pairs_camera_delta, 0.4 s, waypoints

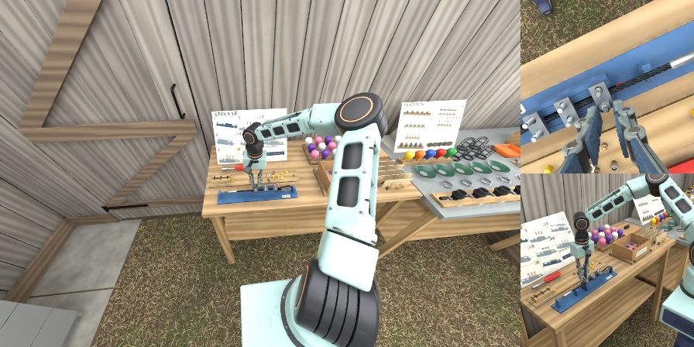R -22 44 843, 0 68 73, -100 -5 4, 18. Base. Camera 725, 0 -69 -73

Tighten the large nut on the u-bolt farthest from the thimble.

position x=-6 y=+2 z=-2 rotation rx=+0.0 ry=-33.8 rz=-35.7
